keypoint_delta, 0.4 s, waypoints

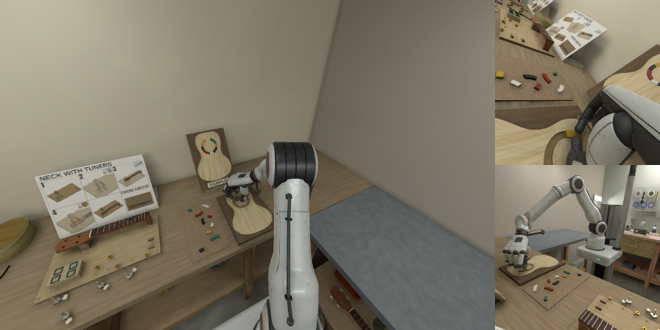R -73 704 666, -17 99 3, -93 -16 32, 0, tips 24 51 155, 26 80 157, 9 64 89, -15 61 79, -31 60 72. Base. Camera 726, 0 58 82, 100 0 0

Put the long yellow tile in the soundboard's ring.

R485500504537501492537507493t501509496i502491496m500499500r500500500l501500500 B500500500
